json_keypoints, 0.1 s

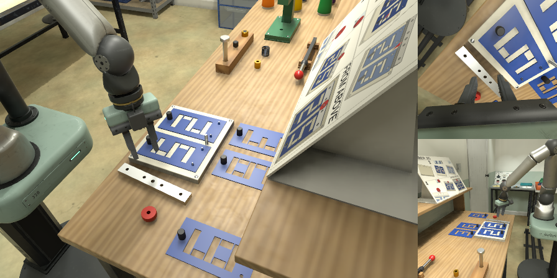R 369 140 84, 16 -12 -98, 60 80 0, 39. Base. Camera 745 -244 600, -34 63 -70, 91 42 -6
{"arm": {"points": [350.0, 154.6, 201.7, 351.3, 116.7, 84.1, 386.7, 163.9, 84.1]}, "base": [0.0, 0.0, 0.000]}

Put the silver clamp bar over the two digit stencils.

{"arm": {"points": [350.5, 136.1, 194.1, 365.9, 99.4, 77.1, 388.1, 154.0, 77.8]}, "base": [0.0, 0.2, 0.000]}
